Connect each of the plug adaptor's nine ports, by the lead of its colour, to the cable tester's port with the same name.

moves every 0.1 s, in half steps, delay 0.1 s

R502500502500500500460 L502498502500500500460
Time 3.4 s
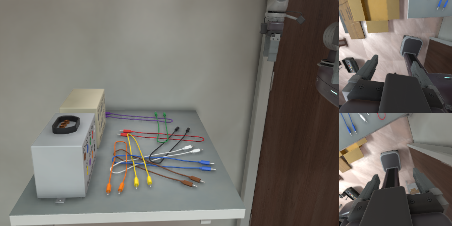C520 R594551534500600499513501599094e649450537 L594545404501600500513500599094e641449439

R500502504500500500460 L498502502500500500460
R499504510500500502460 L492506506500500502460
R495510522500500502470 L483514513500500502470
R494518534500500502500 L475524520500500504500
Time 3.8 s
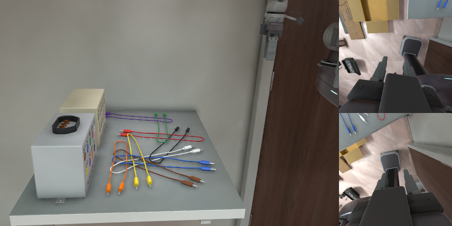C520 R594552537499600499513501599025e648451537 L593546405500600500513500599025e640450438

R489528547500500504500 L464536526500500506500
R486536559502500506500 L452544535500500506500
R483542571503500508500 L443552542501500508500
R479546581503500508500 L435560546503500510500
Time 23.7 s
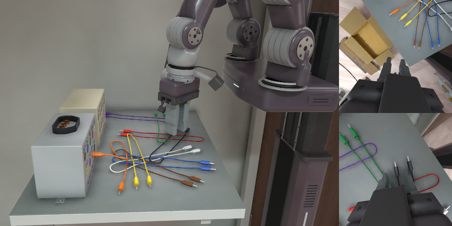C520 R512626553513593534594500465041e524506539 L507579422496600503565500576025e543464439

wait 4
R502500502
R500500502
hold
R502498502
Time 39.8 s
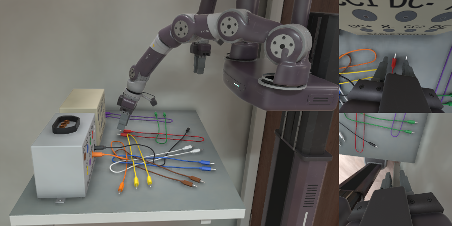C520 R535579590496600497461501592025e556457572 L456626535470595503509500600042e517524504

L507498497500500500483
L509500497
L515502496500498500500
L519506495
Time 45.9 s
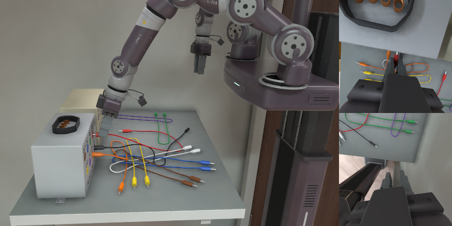C520 R536579590496600497461501592025e556457572 L450608474470595497490500600012e510497470

hold
hold
hold
L492498497
L488496498500500502500
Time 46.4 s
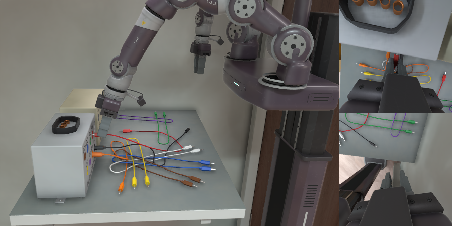C520 R536579590496600497461501592025e556457572 L450608474470595497490500600012e509497470

L484496497501498504500
L478496496
L474494496
L470494495499500506500
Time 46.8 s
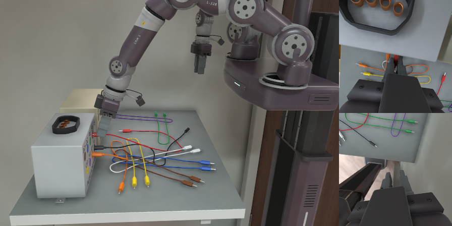C520 R536579590496600497461501592025e556457572 L449608474470595498490499599012e509498470

L468494495499500508500
L468492495
hold
L466492494
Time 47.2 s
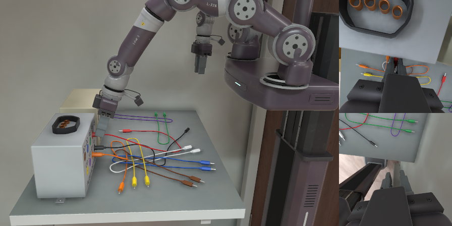C520 R537579590495600497461501592025e556457572 L448608474471596497490500600012e508499470

hold
hold
L462492496500500512500
L458492497
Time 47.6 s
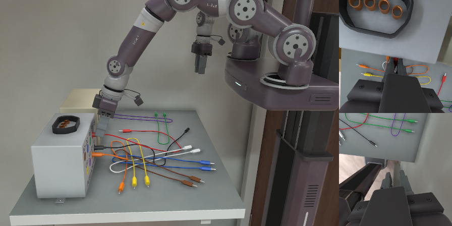C520 R537579590496600497461501592025e556457572 L448608474471596497490500600012e508499470

L456492497500500512500
hold
hold
R490502488 L478494496501500506500
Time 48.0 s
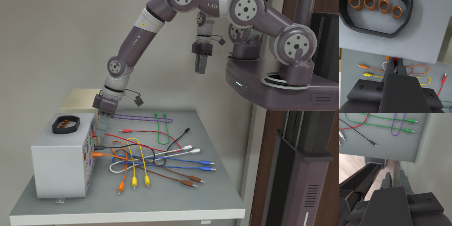C520 R537579590495600497461501592025e556457572 L448608474470595497490500600012e508500470

R485504481 L498498498502500502510
R467506482 L502498498500500500508
R450508481500496502500
R437510465499484504500 L504496499500500502500
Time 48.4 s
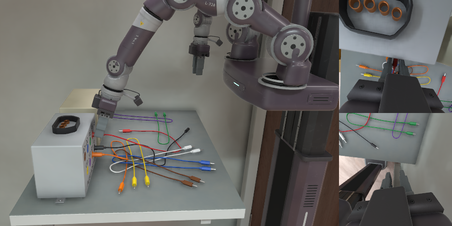C520 R531580587496600498461501592025e552458571 L447608474471596497491500600020e509498470

R429512441497470506500 L506494499
R420516409497456508500 L511488498
R416518382495446507500 L515482494
R429518358493440507500 L525472486
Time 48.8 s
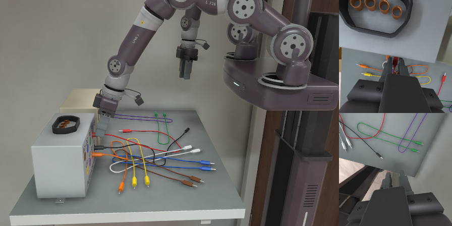C520 R515584572494600495439500579025e540462564 L449606474470595497490500600020e510496470

R445518345490436509500 L535464475
R467518338488434508500 L551458460
R488518342489434506500 L564458446
R507518351487434506500 L572460435500504498500
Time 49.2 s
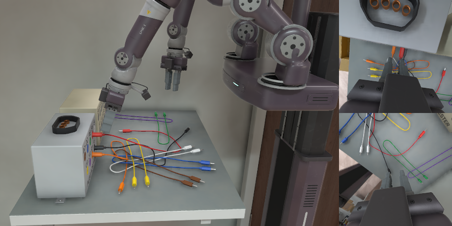C520 R505589544494599489413501549025e535467552 L455600469470595497491500600020e514488467

R522520360485432504500 L577464430501510496505
R535520374486432502500 L577468426499514494500
R545522388486432502500 L576472424499518492500
R553524403486434500500 L576472424499524492500
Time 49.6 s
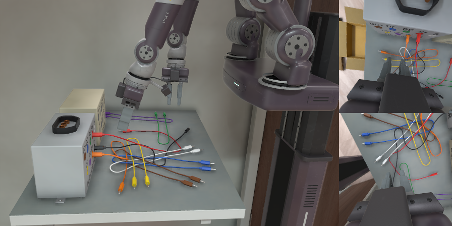C520 R510595511502598479400501495025e536476535 L473591452472596500498500600025e525474454

R557526414488434498500e502532454 L578474422499526492500
R554528420489434496500e496536451 L578478420498528489500e545478449
R546532423489436494500 L578482420498530489500e537476449
R530534420491442494500 L576482420498532489500
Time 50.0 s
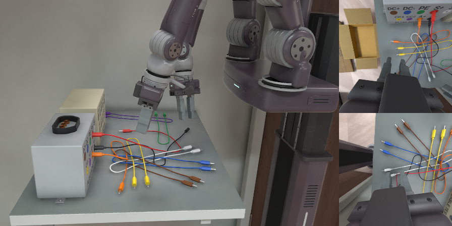C520 R521601493515596476414501449025e536484524 L489586436478598504518500598025e536468443

R516538418491446494517 L578482420496532487500
R503540411493454495500 L579482418494532487500
R493542408494462497500 L576484420494534489500
R491548411494476499500 L572486423494534489500
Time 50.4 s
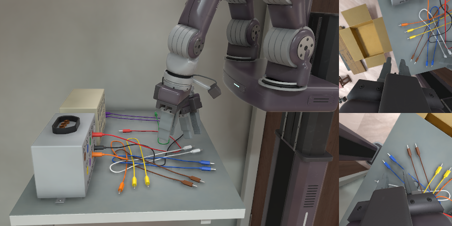C520 R523610474527594480438501421042e531498510 L505582418487599506541499591025e545465434

R491552419496488499500 L567486430494532489500
R492552438 L554488444493526491500
R495546459 L542490456493520493500
R498538477 L529492470495516495500
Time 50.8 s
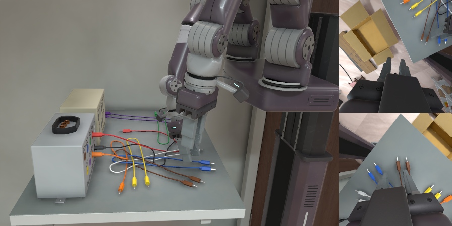C520 R522621459530594482446501416042e530512501 L517580404494600505560499580025e550464429

R499526492 L519494481496510497500
R500514498
L504498499
hold
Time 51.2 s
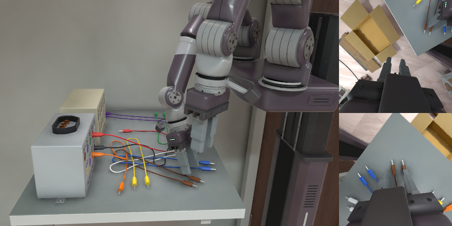C520 R521626456530594481445500416042e529516500 L521579401496600504564500577025e551464428

hold
hold
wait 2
R499498506 L503498507
hold
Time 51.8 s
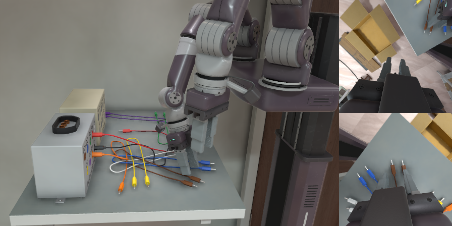C520 R521626457530594481445500416042e529516500 L521579401496600504564500577025e551464428

hold
hold
R506498501500500500483
R508500501
R512502502498498500500
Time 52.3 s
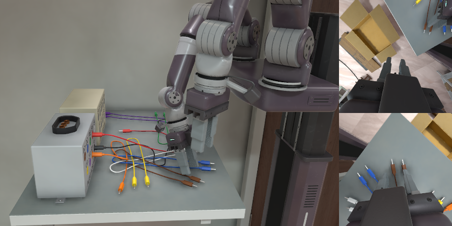C520 R522626457530594481445500416026e529516500 L521579401496600504564500577025e551464428

R516506503
R513514504
R511522504
R506524501
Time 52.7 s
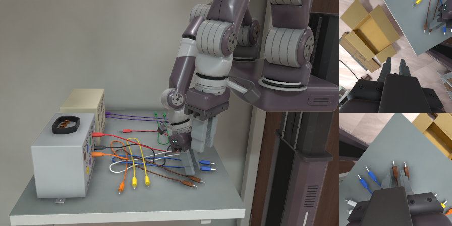C520 R524629457530593481446500416025e530518499 L521579401496600504564500577025e551464428

R502520500
R502514502
R502508502
R502506502
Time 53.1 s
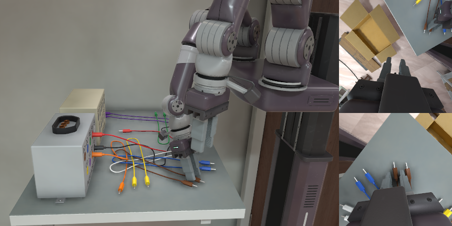C520 R524633457530593481446500416025e530521499 L521579401496600504564500577025e551464428

R502506502
hold
hold
L500498502
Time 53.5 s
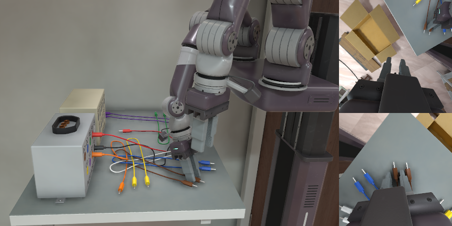C520 R524634457530593480446500416025e530522499 L521579401496600504564500577025e551464428

R502502502500500500475
hold
hold
hold
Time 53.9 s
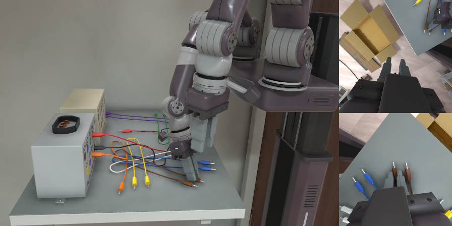C520 R524634457530593480446500416012e530522499 L521579401496600504564500577025e551464428

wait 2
R502490502
R501476504
R497458508500500502500
R492446513501500504500
R480434523507508507500
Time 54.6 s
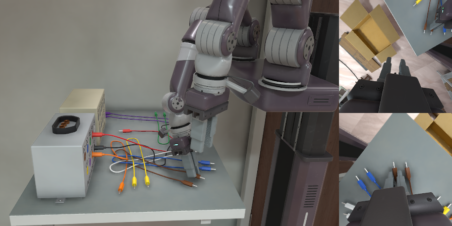C520 R523628458529594480446499416012e530514500 L520579401496600504564500577025e551464428

R470432535510520512500
R458438544512538514500
R454450547514554513500
R454462547514562511500
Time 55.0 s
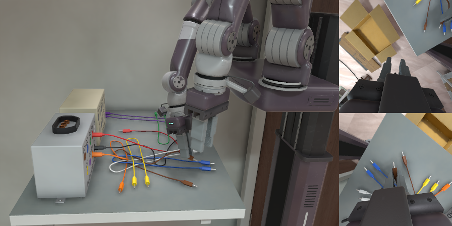C520 R516614465517597482430499429012e531500506 L521579401496600504564500577025e551464428

R455470547515566509500
R458476546513566506500
R460482546513566504500
R460486544511568504500
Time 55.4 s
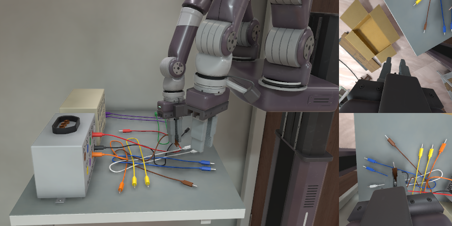C520 R506609474504599486405500469012e530493510 L521579401496600504564500577025e551464428

R458488544510568504500
R460490544508568501500
R460492544506568499500
R460494544502568500500
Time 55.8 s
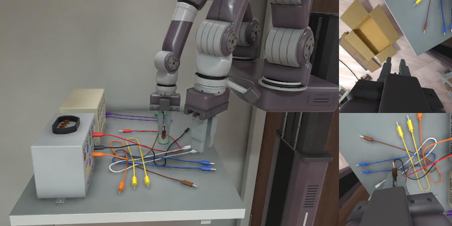C520 R497606483499600492402500519012e526491514 L521579401496600504564500577025e551464428

R460494544502566500500
R458496546500566502500
R456498545500566502500
R454500547497566504500
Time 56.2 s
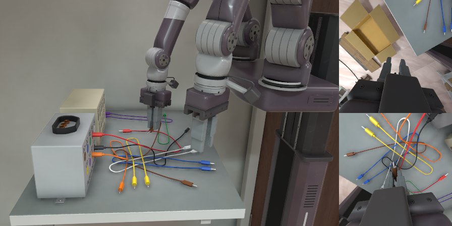C520 R488606492495600494423500564012e522490519 L521579401496600504564500577025e551464428

R451502549497566508500
R447504552494566511500
R440508555494564513500
R431512559495556517500
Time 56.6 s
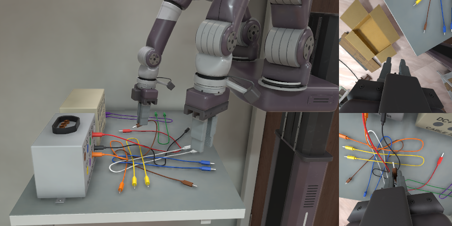C520 R476607503488599495462500593012e517492525 L521579401496600504564500577025e551464428

R425518560496546522500
R428522557496528524500
R431524549498510524500
R441524537499502518500
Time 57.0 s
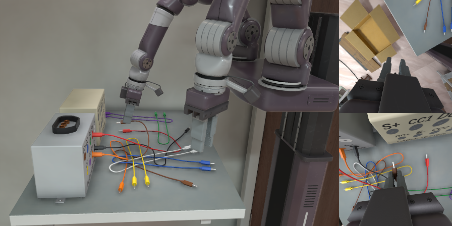C520 R461611515473596497490500599012e512499531 L520579401496600504564500577025e551464428

R451524524500500514500
R467520513
R479514505
R489506502
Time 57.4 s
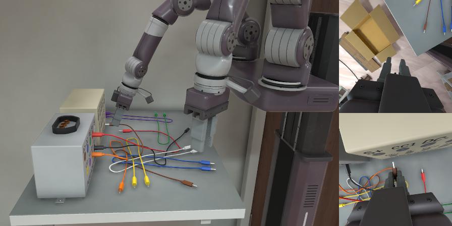C520 R451616519465594497491500600012e509506533 L521579401496600504564500577025e551464428

R500502502500498502500
hold
hold
hold
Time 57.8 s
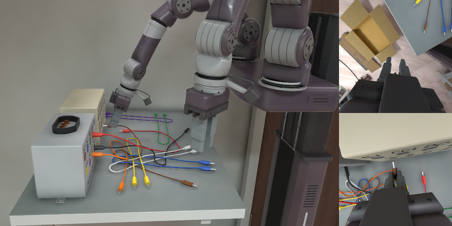C520 R450617519464593496490500599012e510506534 L521579401496600504564500577025e551464428

hold
R498510502
R496520501
R493516503
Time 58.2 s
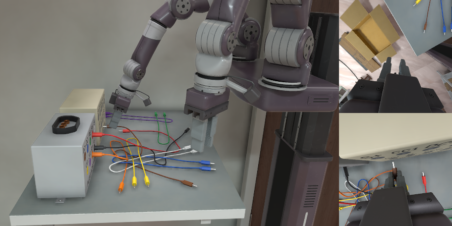C520 R450620519465593497490500599012e509509533 L521579401496600504564500577025e551464428

R491506503
R494502501
R494500501
R494498501500502500500
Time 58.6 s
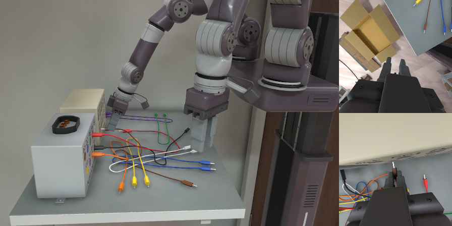C520 R448621519464593497490500599012e507510533 L521579401496600504564500577025e551464428

R494498501
R494498501
R492498501
R490496500
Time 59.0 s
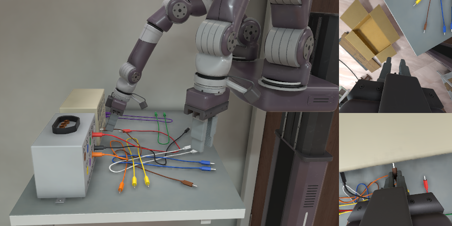C520 R447621519465594497491500600012e506511533 L521579401496600504564500577025e551464428

R490496500
hold
hold
hold
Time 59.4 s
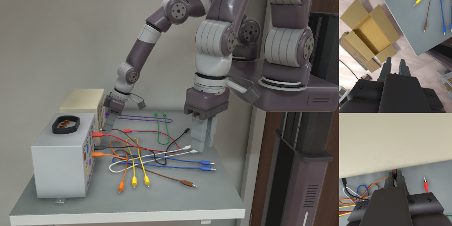C520 R445621519465594497491500600012e505511533 L520579401496600504564500577025e551464428

hold
R494496501
R488496500499500504500
R484496499
R480494501
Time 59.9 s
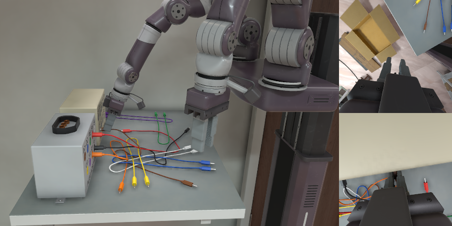C520 R445621519465594497491499600012e505512533 L521579401496600504564500577025e551464428

R476494500499498506500
R476492500
R472492499
R468490499499500508500
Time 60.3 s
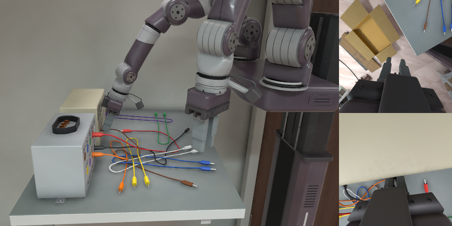C520 R444621519465594497490499600012e504513533 L521579401496600504564500577025e551464428

R466490498
hold
hold
R462490498498500512500
R458492495498500514500
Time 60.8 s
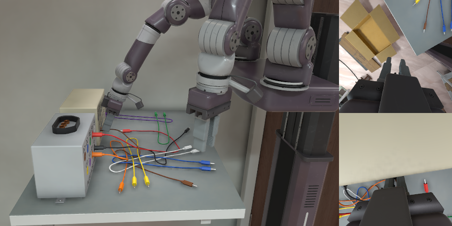C520 R444621519465594498491499600012e504513533 L522579401496600504564500577025e551464428

R456492495
hold
R456492495496498513500
hold
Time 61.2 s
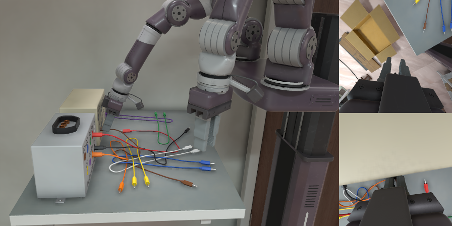C520 R444621518465594498491499600012e504513533 L522579401496600504564500577025e551464428

hold
R478496498499500506500
R496498501500500502510
R500500502500500500508
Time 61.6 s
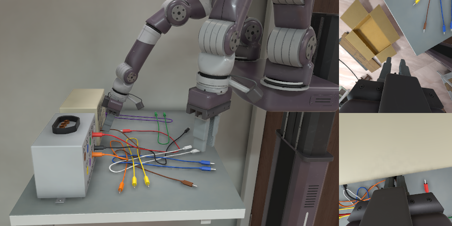C520 R443621518465593498491499600015e504512533 L521579401496600504564500577025e551464428

R508504503
hold
R508492503
R510488504
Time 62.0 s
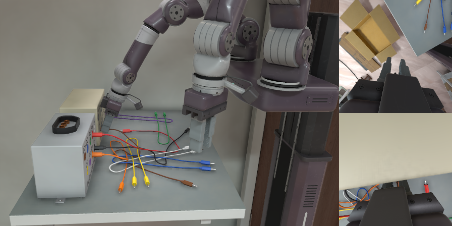C520 R443621518465594498491499600020e505512533 L520579401496600504564500577025e551464428

R513482504
R519470509
R527458519
R536450539500494498500
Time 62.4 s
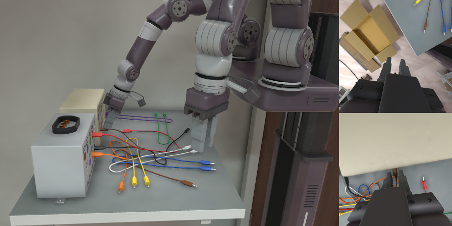C520 R446616520464593498491499600020e508505534 L520579401496600504564500577025e551464428

R542454554501490496522
R535472555499488496500
R526494551499488496500
R520504550501490496500e494492534 Le498500498
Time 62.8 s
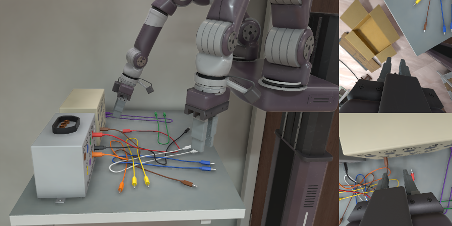C520 R453609530466594495484499599042e507494541 L521579401496600504564500577025e551464428

R518508548501490496500e518510536 Le496500499
R520524550499488496500
R520550552499490496500
R515562541500494498500
